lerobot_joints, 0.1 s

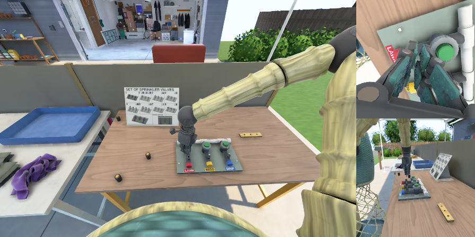R joints 124 29 52 132 -77 -58 30, 513 -46 116, -1 -1 -100, 85 -52 0, 7. Torso joints 607. Base. Head 0 41. Camera 135 0 664, 76 -1 -65, -1 -100 0
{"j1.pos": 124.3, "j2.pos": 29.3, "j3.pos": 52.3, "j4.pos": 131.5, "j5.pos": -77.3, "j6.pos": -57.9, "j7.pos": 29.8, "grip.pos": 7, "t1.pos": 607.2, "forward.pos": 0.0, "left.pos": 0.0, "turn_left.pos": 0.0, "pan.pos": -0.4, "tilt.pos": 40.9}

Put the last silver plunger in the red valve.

{"j1.pos": 123.6, "j2.pos": 28.9, "j3.pos": 51.6, "j4.pos": 131.4, "j5.pos": -78.6, "j6.pos": -56.7, "j7.pos": 30.4, "grip.pos": 6, "t1.pos": 607.5, "forward.pos": 0.1, "left.pos": 0.0, "turn_left.pos": 0.0, "pan.pos": -0.4, "tilt.pos": 40.9}
